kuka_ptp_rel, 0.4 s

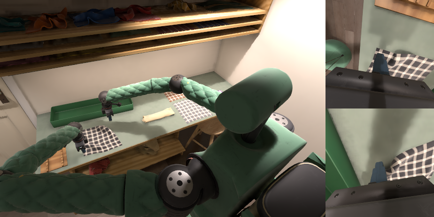R joints 86 -6 -110 52 99 -72 -27, 894 242 72, -1 0 -100, -100 9 1, 0. L joints 95 63 -122 99 87 -62 -58, 735 481 43, 0 0 -100, 100 -9 0, 0. Torso joints 701. Base. Camera -77 426 1045, 61 -41 -68, -52 -85 4

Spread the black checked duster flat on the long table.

R: PTP_REL {A1 -0.02, A2 -0.03, A3 0.01, A4 -0.07, A5 0.01, A6 -0.01, A7 -0.05}
L: PTP_REL {A1 -1.52, A2 -0.60, A3 0.08, A4 -0.81, A5 -0.54, A6 1.19, A7 0.15}
